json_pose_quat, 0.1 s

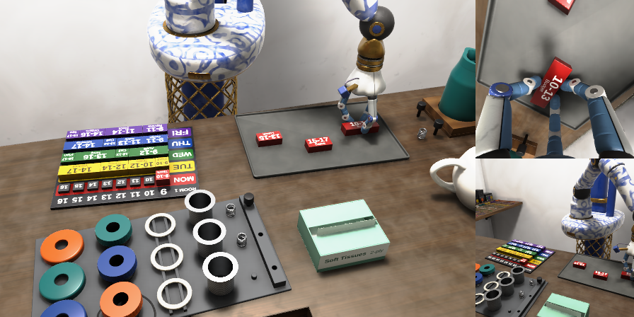R 348 453 26, 9 2 -100, -96 -25 -9, 30, tips 0 -32 146, 16 10 146, -16 9 146. Base. Camera 1272 171 706, -75 -2 -66, -4 100 1
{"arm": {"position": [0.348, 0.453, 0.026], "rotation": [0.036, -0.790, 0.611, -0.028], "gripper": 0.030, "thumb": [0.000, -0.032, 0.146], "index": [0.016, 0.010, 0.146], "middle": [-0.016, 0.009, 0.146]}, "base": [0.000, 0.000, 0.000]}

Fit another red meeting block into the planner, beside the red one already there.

{"arm": {"gripper": 0.015, "thumb": [0.000, -0.028, 0.145], "index": [0.015, 0.007, 0.145], "middle": [-0.014, 0.006, 0.145]}}
